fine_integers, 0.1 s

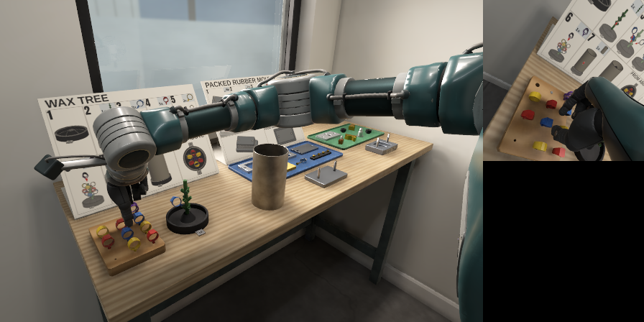R 606 64 79, -1 -5 -100, 93 -38 1, 9, tips 15 30 124, 15 63 125, 7 43 74, -10 41 66, -21 39 59. Camera 142 304 414, 55 -73 -41, -79 -61 2
60629,6385,7898,25807,17347,-534,867,1535,2964,12409,1524,6321,12489,660,4341,7413,-975,4060,6577,-2141,3854,5901

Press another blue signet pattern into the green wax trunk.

60585,6961,6947,26012,17340,212,869,1549,2958,12407,1507,6307,12487,655,4349,7432,-977,4063,6595,-2120,3855,5902
